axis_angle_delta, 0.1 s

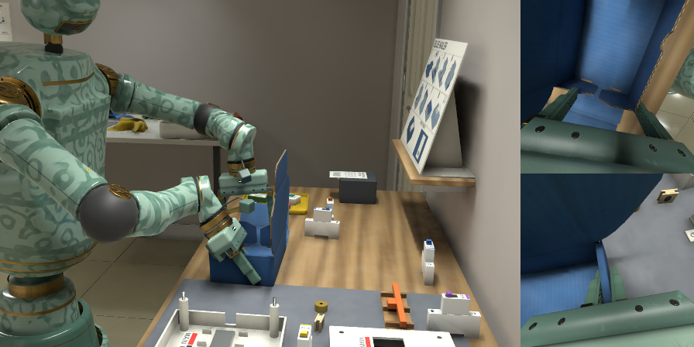R 540 -102 21, 60 -7 -80, -4 -100 5, 12. L 499 110 67, 13 -1 -99, -99 0 -13, 101. Base. Camera 679 -1214 533, -11 96 -25, 99 12 1

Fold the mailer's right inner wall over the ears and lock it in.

right position: 0.3 0.0 -0.9; rotation: 0.66 -0.74 -0.15 3.4; gripper: 0.8
left position: 0.1 -0.5 -0.5; rotation: 0.12 0.99 -0.10 1.1; gripper: 10.1
base: 0.0 0.0 0.0
